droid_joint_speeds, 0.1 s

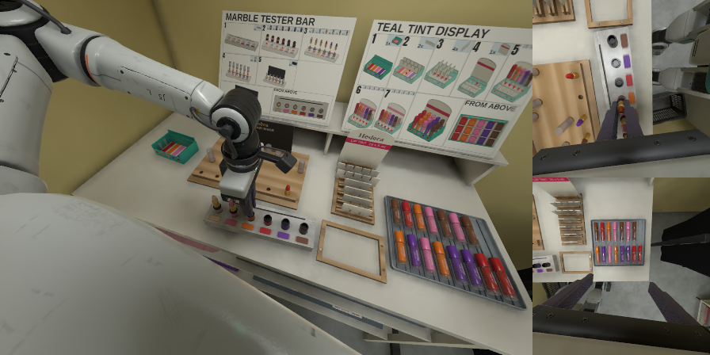R joints 124 58 -99 100 -68 107 -136, 420 -310 1131, 0 0 -100, 0 -100 0, 128. L joints 113 50 -116 131 -84 74 0, 335 190 929, 0 0 -100, -97 -23 0, 14. Torso joints 369. Base. Head 28 49. Camera 138 36 1335, 57 31 -76, 47 -88 0

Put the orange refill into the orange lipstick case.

[-0.01, -0.01, 0.00, -0.01, 0.00, 0.00, 0.00, 0.00, -0.11, -0.02, -0.06, -0.02, -0.13, -0.07, 0.02, 0.94, 0.000, 0.000, 0.000, 0.00, 0.00, 0.00]
